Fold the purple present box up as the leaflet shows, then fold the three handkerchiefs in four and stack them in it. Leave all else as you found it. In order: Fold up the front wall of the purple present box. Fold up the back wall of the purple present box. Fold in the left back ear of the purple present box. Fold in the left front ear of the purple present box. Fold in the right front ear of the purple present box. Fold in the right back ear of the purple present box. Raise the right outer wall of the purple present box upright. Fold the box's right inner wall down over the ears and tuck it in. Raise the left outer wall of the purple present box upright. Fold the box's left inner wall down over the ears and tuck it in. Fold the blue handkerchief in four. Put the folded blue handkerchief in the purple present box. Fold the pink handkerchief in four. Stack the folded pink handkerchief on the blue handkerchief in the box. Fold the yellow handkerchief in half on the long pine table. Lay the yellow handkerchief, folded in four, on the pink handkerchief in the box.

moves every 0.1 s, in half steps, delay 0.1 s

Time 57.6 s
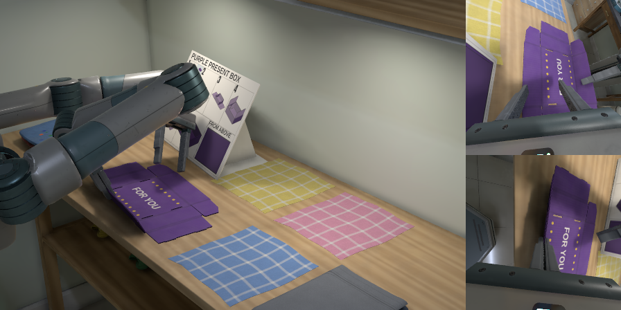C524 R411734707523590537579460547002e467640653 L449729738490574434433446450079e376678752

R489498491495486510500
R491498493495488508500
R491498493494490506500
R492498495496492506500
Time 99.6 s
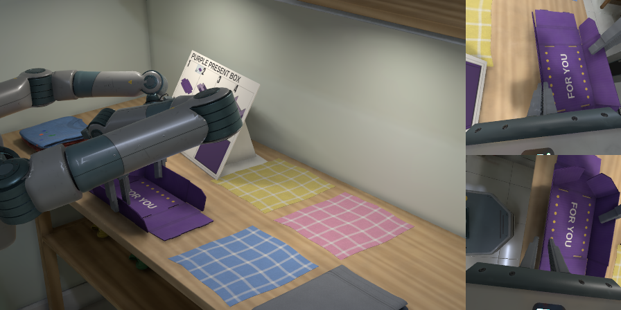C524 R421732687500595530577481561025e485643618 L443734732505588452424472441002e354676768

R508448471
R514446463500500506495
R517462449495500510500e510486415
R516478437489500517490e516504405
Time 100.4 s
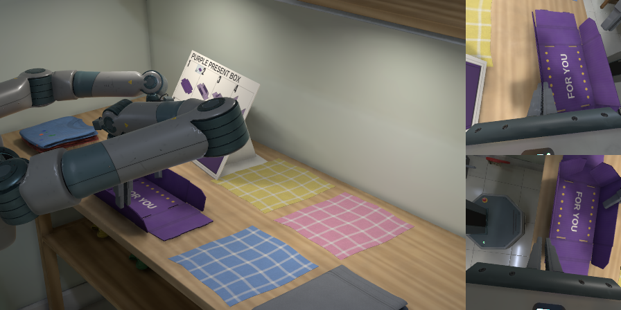C524 R425723673489596525579493561009e488641595 L442734732505588452424472441002e354676768

R511530461493500511500
R510538473
R509544481
R505546488
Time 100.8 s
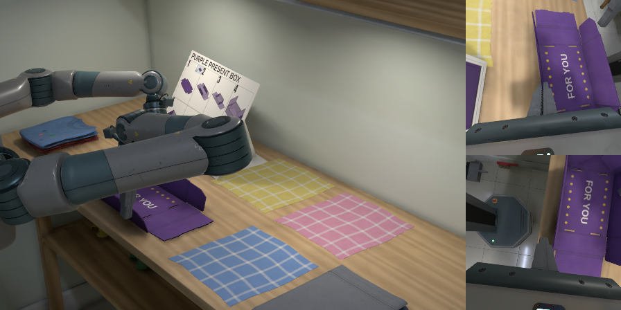C524 R427728665481596521579502562000e490647585 L443734732505588452424472441002e354676768

R503544492
R502540494
R500528496
hold
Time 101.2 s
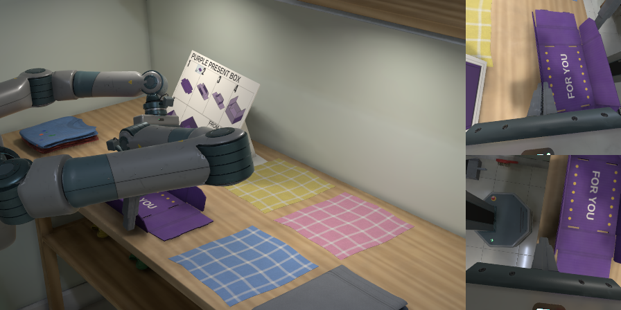C524 R428735664481596520579503562000e491652584 L443734732505588452424472441002e354676768

hold
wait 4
R496498502
hold
hold
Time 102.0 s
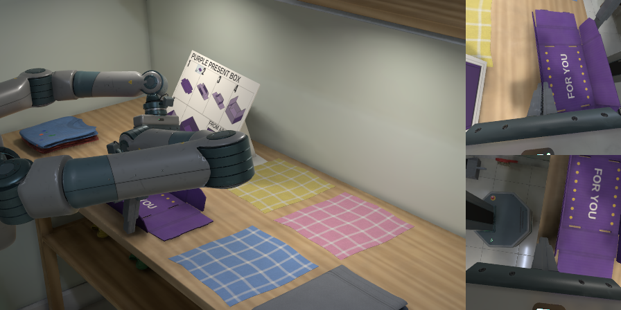C524 R428737663481596520579502562000e491653584 L443734732505588452424472441002e354676768

hold
hold
R505500508
R513502517e499496512
R522502525
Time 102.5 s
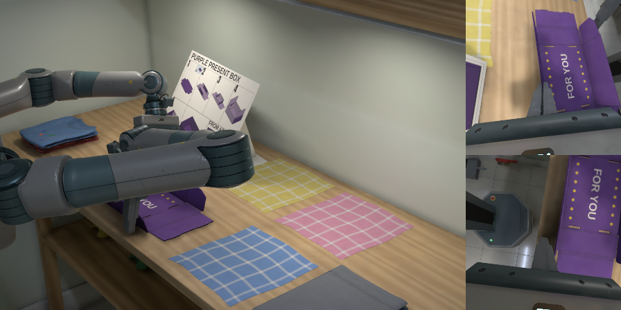C524 R428737664481596520579502562000e491653585 L443734732505588452424472441002e354676768

R528500528
R532498524500502498500
R536498524
R538500526
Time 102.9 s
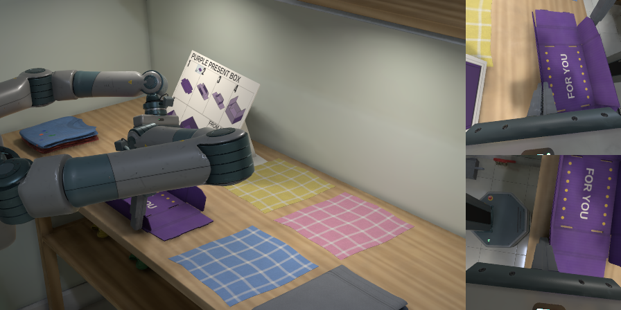C524 R433737668481596520579502561000e491653586 L443734732505588452424472441002e354676768

R536500530500500500500
R533500540
R527500550
R516500559e500496552 L496498498500502500500
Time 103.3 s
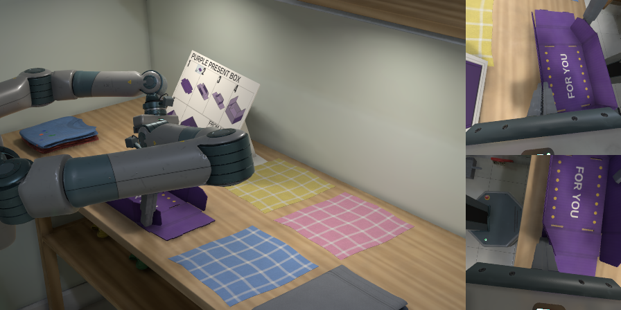C524 R439737673481596520579503561000e491653586 L443734732506588452425473440002e353676769

R504498564e496490564
R492498563e496492566 L496498498
R484496557
R477498548
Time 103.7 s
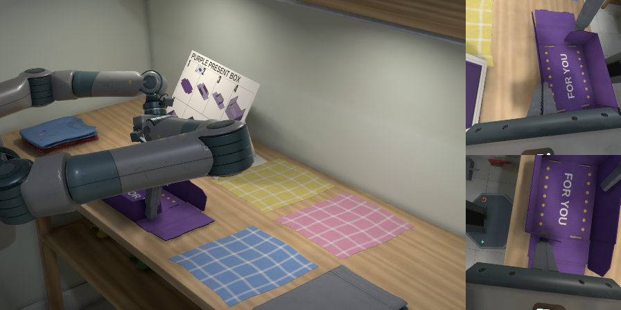C524 R440737682481596520579503561000e491652595 L443734732506588452424473441002e353676769

R471498540
R468498530
R470498524
R473498516
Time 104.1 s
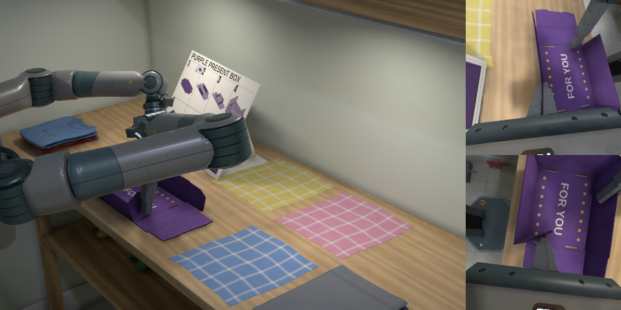C524 R436737689482596520579502561000e490652604 L442734732505588452424473441002e354676769

R479498509
hold
hold
R496498500
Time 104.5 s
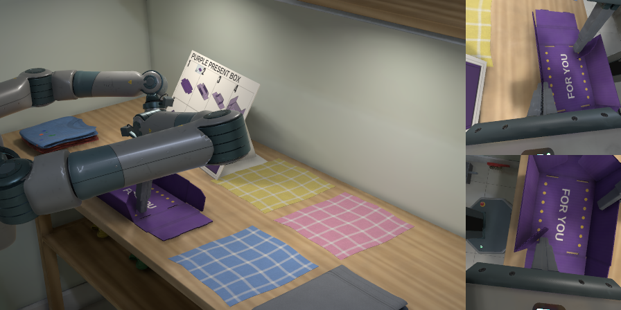C524 R433737691482596520579502561000e489652608 L442734732505588452424473441002e354676769

hold
hold
R511498489
R524498476
R542498463e508502443
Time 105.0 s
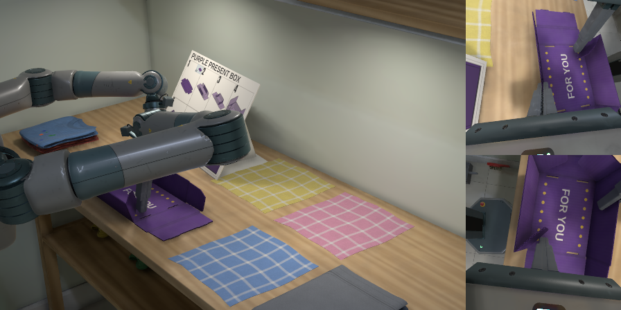C524 R433737691482596520579502561000e489652607 L442734732505588452424473441002e354676768

R549500455
R560498446
R568496441
R584492444
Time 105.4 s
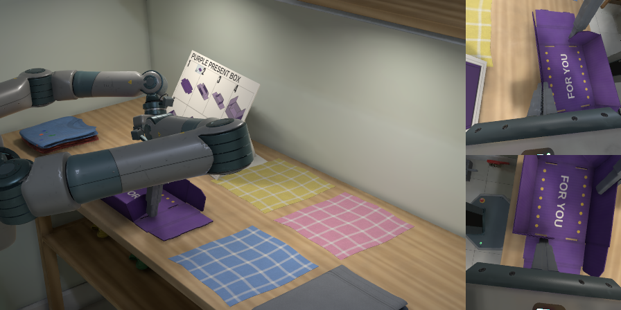C524 R442737683481596521579502561000e491652597 L442734732505588452424473441002e354676769

R601492455
R617492480e500510442
R629492505e500508474
R629494533e501504514
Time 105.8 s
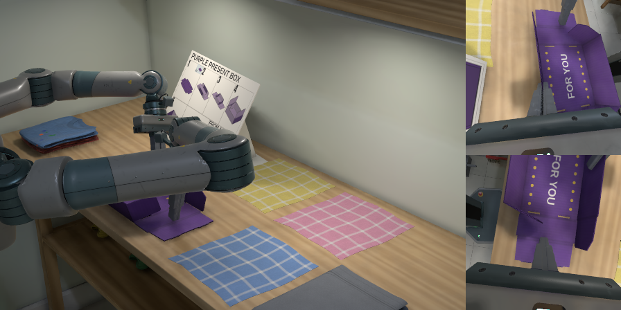C524 R458736677481596521579502561000e491655583 L443734732505588452424473441002e354676769

R618496554
R599498564
R579498565
R546500565
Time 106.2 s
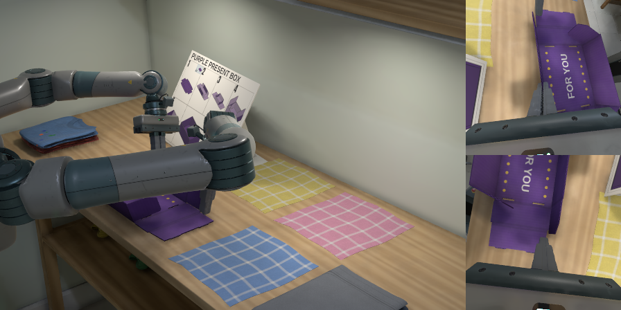C524 R477736685481596520579503561000e491656586 L443734732505588452424472441002e354676769

R518502565
R490504567
R476504564
R477502546
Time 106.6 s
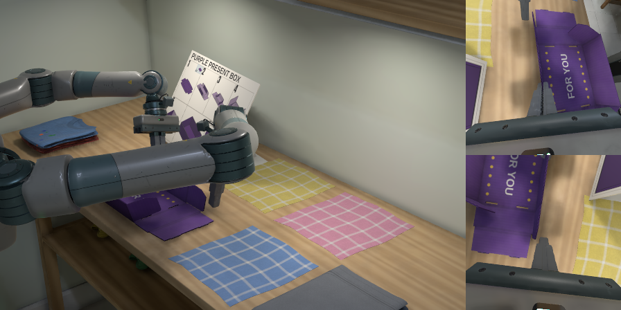C524 R480736695481596520579503561000e491657596 L443734732505588452424473441002e354676769

R484500525
hold
hold
hold
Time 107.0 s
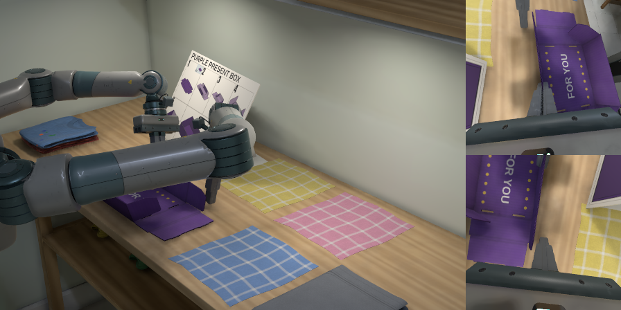C524 R478737700481596520579502561000e491657602 L443734732505588452424473441002e353676769

hold
R484500499
R472500498e499494508
R461500493
R461498487
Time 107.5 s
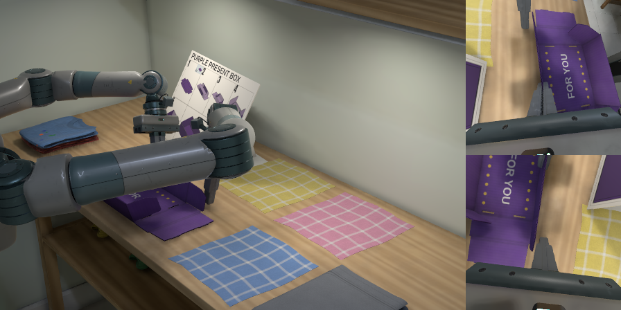C524 R476737700481596520579502561000e491657602 L443734732505588452424473441002e353676769

R462498476
R464498470
R462498467
R458500469
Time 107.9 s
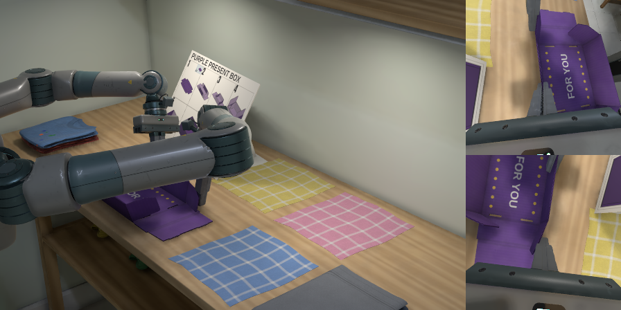C524 R471737697482596521579502561000e491655600 L442734732505588452424473441002e354676769

R450502475
R443502484
R436504496
R430504509e496492532
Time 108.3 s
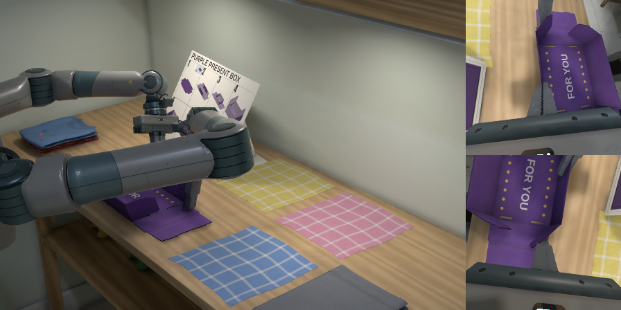C524 R464736693482596521579502561000e491654597 L442734732505588453423473442002e354676768

R435506520e495492544
R446500530
R456496535
R464496536
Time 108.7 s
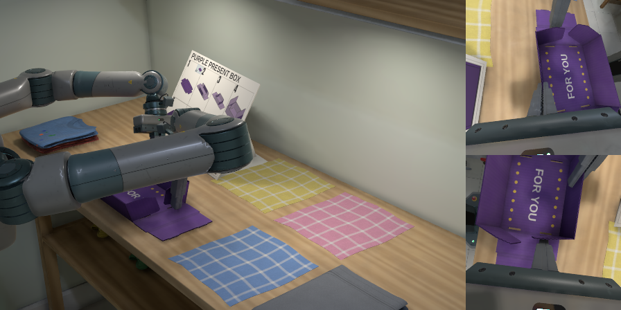C524 R455737695482596520579502561000e490653602 L442734732505588452424472441002e354676768

R474496536
R482498531
R488498525
R493498518
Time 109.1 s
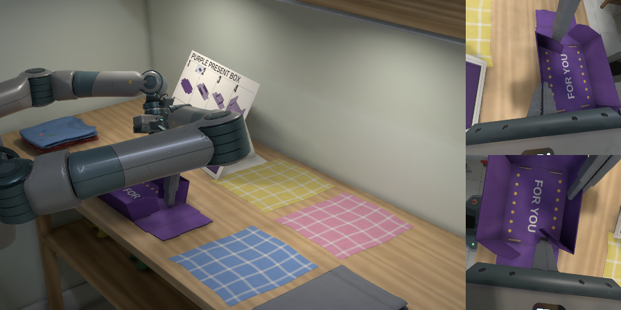C524 R450737701482596520579502561000e489653609 L442734732505588452424472441002e354676769

hold
hold
hold
R498498500
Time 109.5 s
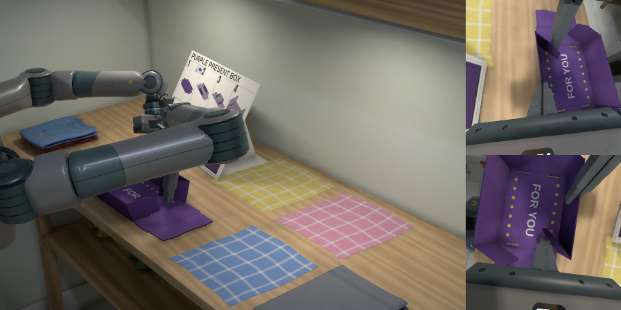C524 R449737703482596520579502561000e489653611 L442734732505588452424472441002e354676769

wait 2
R503498488
R507498478
R512498465
R515498461
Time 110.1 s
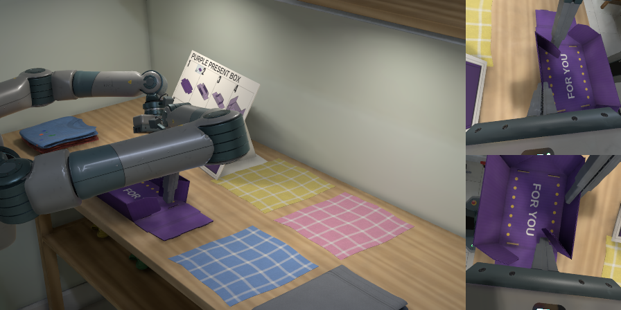C524 R450737702481596520579502561000e489653610 L442734732505588452424473441002e353676769

R517496459502498500500
R519494457504496498500
R521492454506492498500e506500443
R525490452508490495500
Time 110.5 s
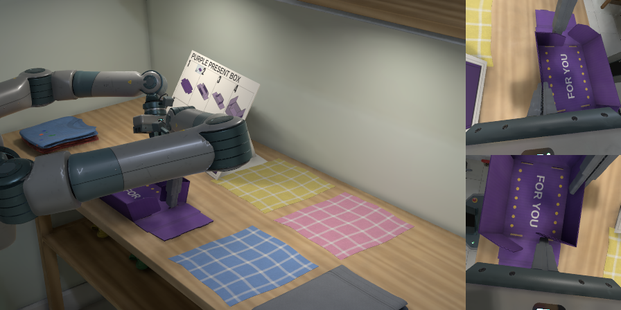C524 R453737696481596521579502562000e491654603 L442734732505588452424473441002e353676769

R527488450510488495500
R529486448512486495500
R529488450516482493500
R531490452520478493500
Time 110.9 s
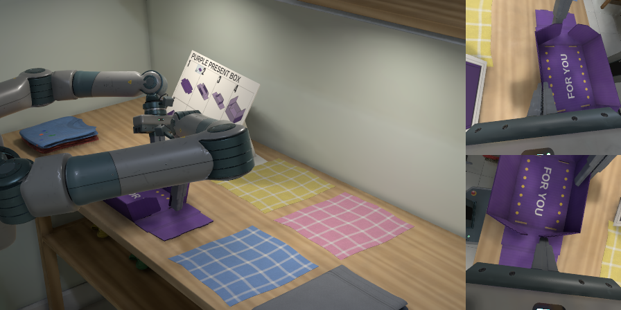C524 R457735688482595525575496566000e491654591 L442734732505588452424473441002e353676769

R531494454521474491500
R531494454523470490500
R533494454525468490500
R533494454527468488500
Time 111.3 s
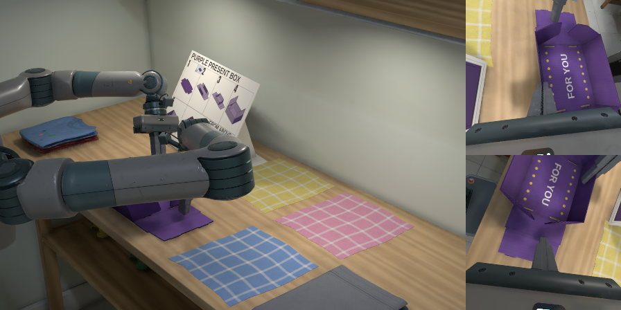C524 R462734681483593533565485575000e491657576 L443734732505588452424473441002e354676769

R533494454529466488500
R533494454531466488500
R531492456531464488500
R529492460531464488500
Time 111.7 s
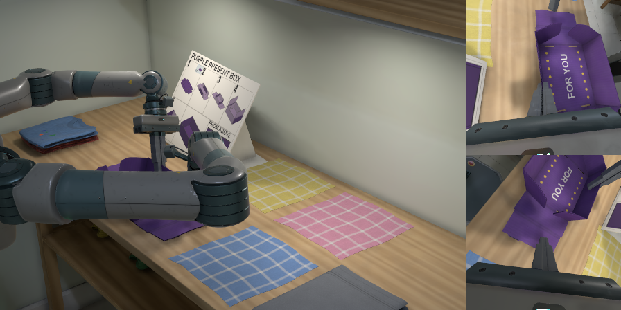C524 R468733674481588544549470582000e488663560 L443734732505588452424473441002e354676769

R526492464531462488500
R522494468531462488500 L496496500498500498500
R518494475531462486500 L496494502496500496500
R513494481531464486500 L496492502
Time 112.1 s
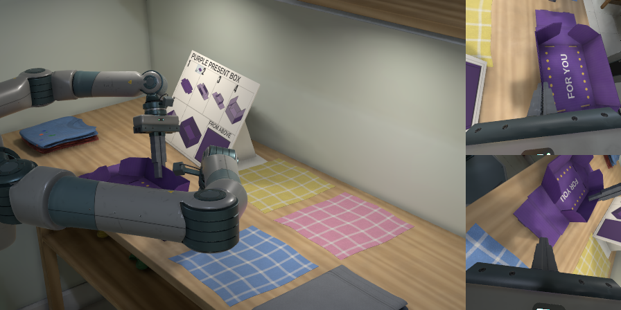C524 R473733668476580554530453583000e483668547 L443734732505588452424473441002e353676769

R509494487531464488500 L496492502494500494500
R505494492531466488500 L496492502494500494500
R504498494529466488500 L496490502491500493500
R502498496527468488500 L496488502489500493500
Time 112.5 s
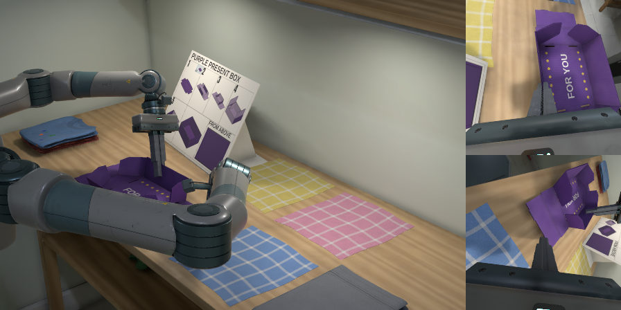C524 R475732665470572562510438578000e480671540 L442733733507586450423473442002e352677769

R502500496525470490500 L494488502489500491500
R500502496525470490500e500510498 L494488502489500491500
R500502496523472490500 L494488504489500491500
R500502498521474491500 L494488504489500491500
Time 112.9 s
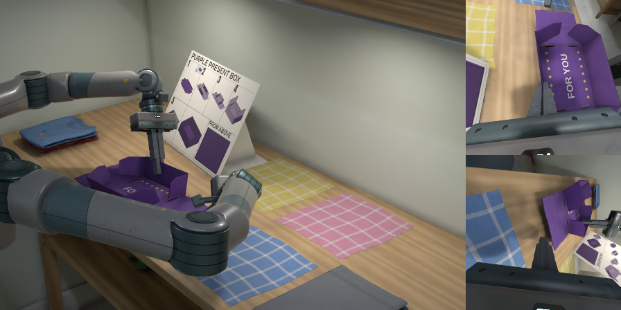C524 R475732664463565566494427568000e479673538 L442732733511583445422473443002e349678771

R498502498519476491500 L494488504487500491500
R498504500520478493500 L496488502489500491500
R498504500518480493500 L496488502489500493500
R498504500518482493500 L496490502491500493500
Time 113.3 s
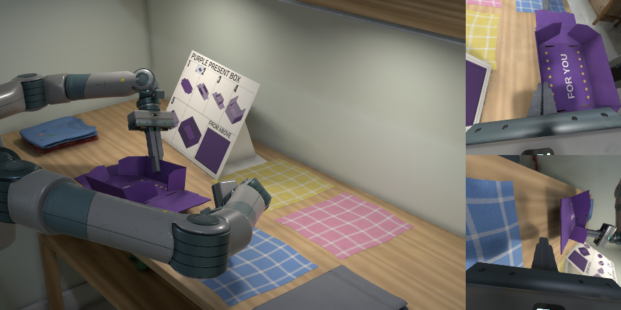C524 R476733664456559568481420557000e479675539 L441730734514579441421473445002e346681772

R498502500516484493500 L496492502492500495500
R498502500514484495500 L496492502492500495500
R496502500512484495500 L496492500494500494500
R498504500512486495500 L496494500494500494500
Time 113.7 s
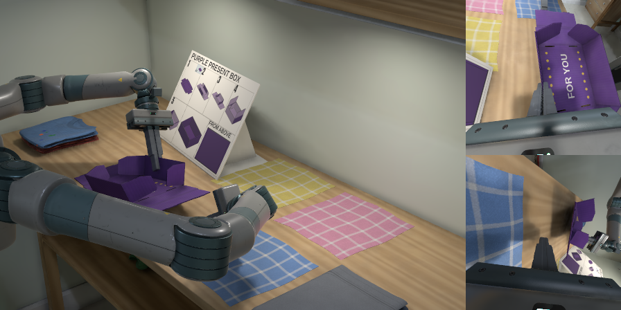C524 R476734664452555569474417549000e480677540 L441729734517577438420473446002e345682773

hold
R498500500506494498500
hold
hold
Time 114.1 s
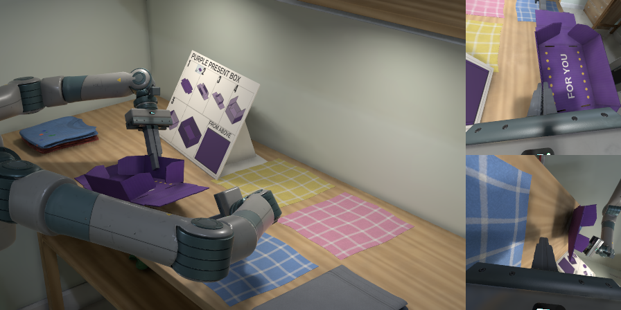C524 R476735664449552568469415542000e480678541 L441728734518575436420473447002e344683773

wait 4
L496498500
L494498500
hold
hold
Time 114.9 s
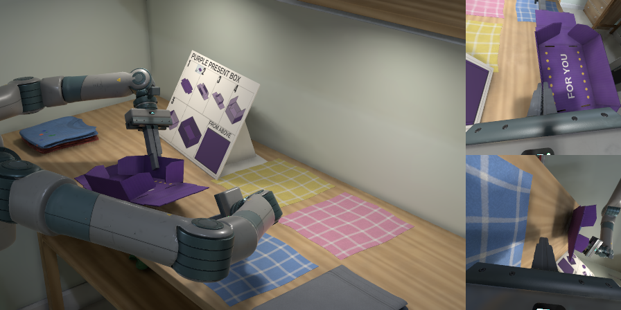C524 R476735664448552568469414541000e481678541 L441728734518574436420473447002e343683773

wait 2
R491500509
R481500519
R472502532
R465502542
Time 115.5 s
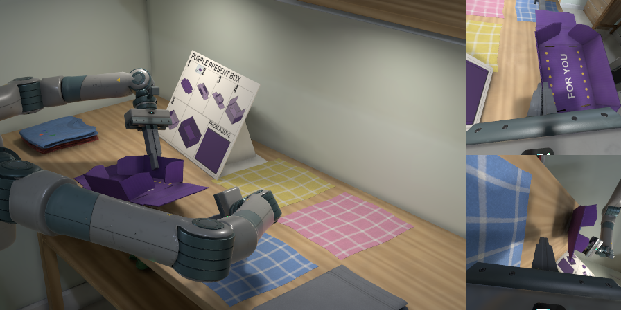C524 R475735665448552568469414541000e481678542 L441728734518574436420473447002e343683773

R457504553
R452504559
R448502566
R448500566
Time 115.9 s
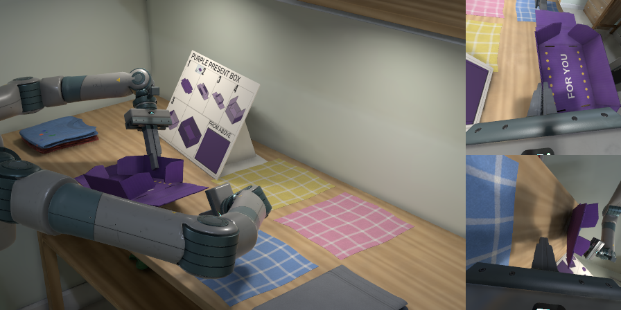C524 R469736673448552568469414541000e483679547 L441728734518574436420473447002e343683773

R448500562
R454498555
R461498545
R469496538
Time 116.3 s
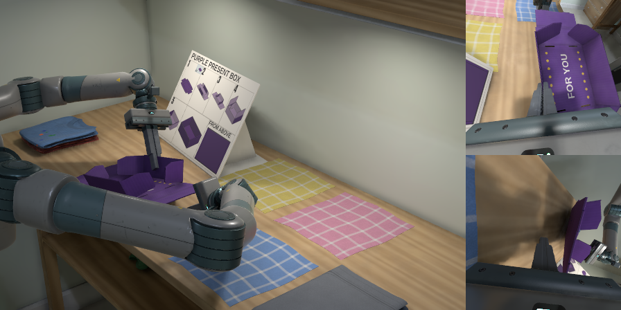C524 R462736681448552568469414541000e486681554 L441728734518574436420473447002e343683773

R480498523
hold
hold
hold
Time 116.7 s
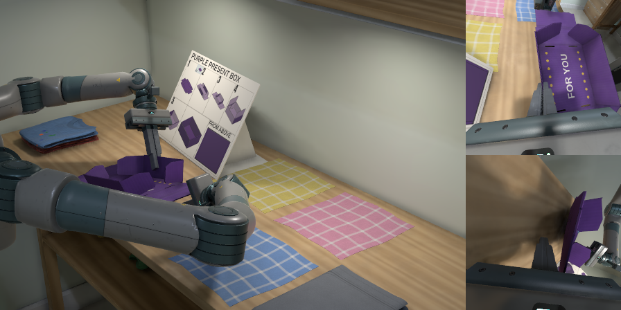C524 R458736687448552568469414541000e487681559 L441728734518574436420473447002e343683773

hold
R498496500 L498500498500500500500
L500502498502500502500
R498496500498500500500 L500504496504500504500
R498496500498500498500 L500504496506500504500
